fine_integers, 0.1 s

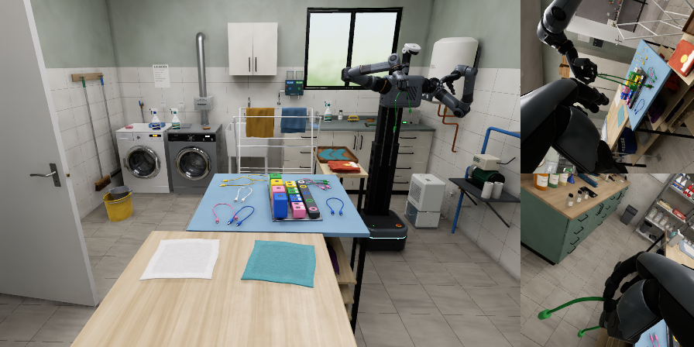R 531 -204 565, -4 14 -99, 100 2 -4, 0, tips 18 46 108, 25 60 108, 6 45 63, -14 43 56. L 450 122 563, 63 -20 -75, 0 97 -26, 96, tips 17 13 122, 29 -106 123, 6 -107 125, -18 -107 121. Base. Camera 2586 -1127 736, -94 -1 -34, -1 100 0
53131,-20445,56475,-21153,-21465,-1101,0,1807,4550,10765,2515,5988,10774,560,4494,6348,-1361,4335,5605,44980,12201,56315,-1189,24486,-3221,9600,1674,1285,12178,2906,-10603,12347,560,-10702,12468,-1802,-10744,12143,0,0,0

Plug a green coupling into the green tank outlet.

53041,-20406,56529,-21158,-21469,-1099,36,2009,6046,9758,2420,4728,10133,560,4445,6383,-1340,4276,5632,44909,12221,56331,-1188,24473,-3226,9595,1685,1279,12180,2954,-10575,12335,560,-10670,12444,-1816,-10672,12112,303,-1,-66
